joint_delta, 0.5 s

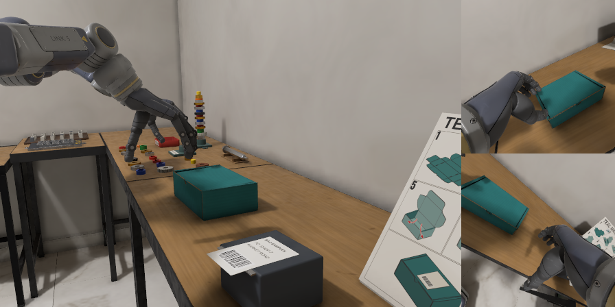R joints 39 89 -86 110 61 -71 55, 482 -68 943, 0 0 -100, 94 34 0, 96, tips 11 -17 120, 21 102 124, 3 102 124, -13 94 122, -28 95 107. L joints 81 96 -107 129 26 -43 103, 465 235 938, 34 -28 -90, -93 -26 -27, 45, tips 15 -17 125, 21 -77 125, 4 -77 126, -13 -77 122, -28 -79 110. Torso joints 516. Base. Camera 606 -852 1095, 2 98 -20, 100 -3 -3

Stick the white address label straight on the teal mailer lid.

R500499499498500501498500t499501501i500499500m500500500r500500500l500501500 L497499500499500498500501t500500500i500500501l500500500 B480537402
